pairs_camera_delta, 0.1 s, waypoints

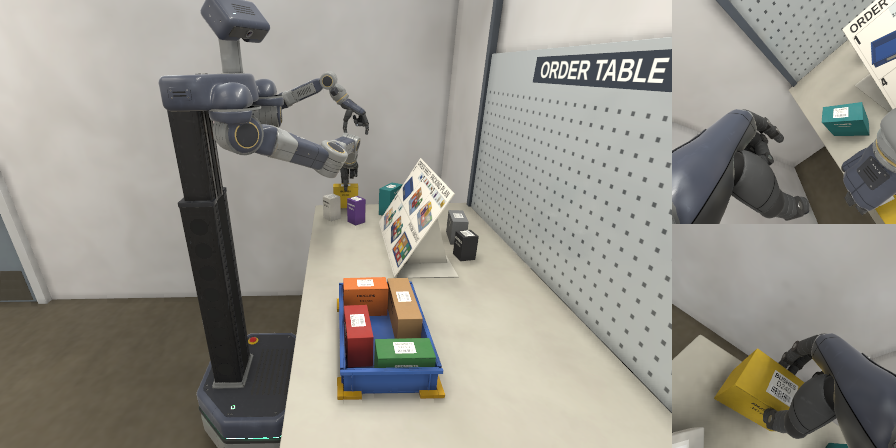R 42 -167 1569, 2 92 40, -2 -40 92, 48, tips 16 15 124, 23 78 125, 6 77 125, -10 40 60, -21 40 54. L 87 -396 1538, 2 92 40, -100 0 5, 51, tips 15 -1 124, 15 -92 126, 6 -44 74, -10 -40 66, -21 -40 59. Base. Camera 1421, -2 -92 -40

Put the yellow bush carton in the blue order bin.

R: position x=-1 y=-36 z=-15 rotation rx=+0.2 ry=+0.5 rz=+0.2 grip=-14 thumb thumb_x=+0 thumb_y=+22 thumb_z=-4 index index_x=-1 index_y=-9 index_z=-1 middle middle_x=+0 middle_y=-13 middle_z=-3 ring ring_x=+0 ring_y=+1 ring_z=-3 little little_x=+0 little_y=+1 little_z=-3 | L: position x=-1 y=+0 z=-1 rotation rx=+0.0 ry=-0.1 rz=-0.1 grip=-1 thumb thumb_x=+0 thumb_y=+0 thumb_z=+0 index index_x=+0 index_y=+0 index_z=+0 middle middle_x=+0 middle_y=+0 middle_z=-1 ring ring_x=+0 ring_y=+0 ring_z=-1 little little_x=+0 little_y=+0 little_z=+0 | base forward=-1 left=+0 turn_left=+0.1
